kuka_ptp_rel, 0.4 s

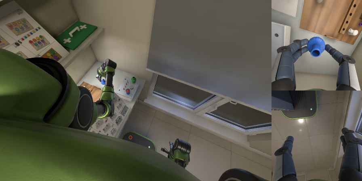R joints -1 -38 112 0 -108 1, 152 -219 70, 11 0 -99, 99 0 11, 126, tips 0 -75 146, 12 74 147, -12 74 147. L joints 27 13 82 -48 -89 -110, 443 522 174, -19 9 -98, -20 97 13, 42, tips 0 29 145, 12 -30 146, -12 -30 146. Torso joints 785. Base. Head 25 62. Camera 91 28 991, 42 20 -88, 42 -91 0

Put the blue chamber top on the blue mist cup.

L: PTP_REL {A1 -12.98, A2 -5.10, A3 11.26, A4 1.44, A5 -8.38, A6 5.96}
L: GRIP(27.6)
